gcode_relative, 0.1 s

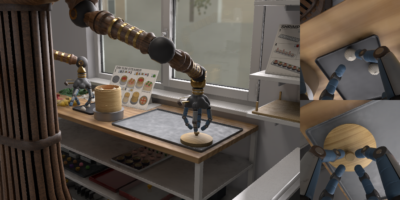R 456 -658 86, 0 0 -100, 97 25 0, 41, tips 0 -31 179, 31 0 179, 0 30 179, -30 0 179. L 578 265 61, -5 -1 -100, -21 98 0, 39, tips 0 30 179, 146 0 158, 0 -29 179, -145 0 158. Base. Camera -1127 -1369 670, 82 52 -25, 53 -85 0

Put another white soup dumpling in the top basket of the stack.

T1 G91 G1 X0.0 Y0.0 Z0.0 A0.0 B0.0 C0.0 S41.0
T2 G91 G1 X0.5 Y-0.3 Z-5.5 A0.0 B0.0 C0.0 S39.7
